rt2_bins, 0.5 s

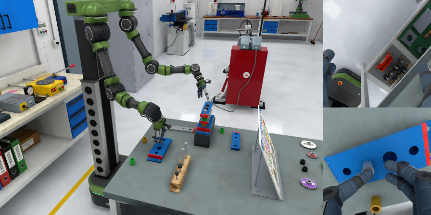R 526 -375 937, 2 1 -100, -24 -97 -1, 18, tips 0 -15 142, 12 20 147, -12 20 147. L 691 226 981, 24 -3 -97, 58 -80 17, 126, tips 0 75 145, 12 -74 147, -12 -74 147. Base. Camera 943 -1575 1760, -29 85 -43, 95 31 -1

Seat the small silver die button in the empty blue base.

0 127 132 115 128 128 128 190 128 122 130 128 128 128 128 128 128 128 128 128 128 128 128 0 128 128 128 128 128 128 128 128 128 128 128 128
